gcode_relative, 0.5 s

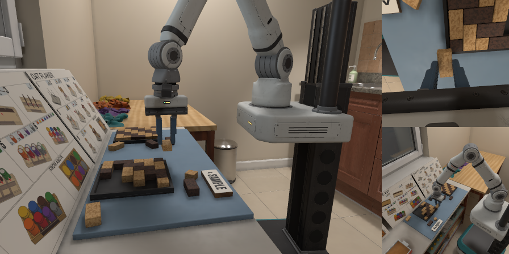R 457 280 84, 0 -1 -100, 99 15 0, 24. Camera 432 945 278, -6 -97 -23, -100 6 1

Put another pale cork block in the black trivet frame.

G91 G1 X22.6 Y103.7 Z-2.2 A0.4 B0.2 C-0.5 S0.3
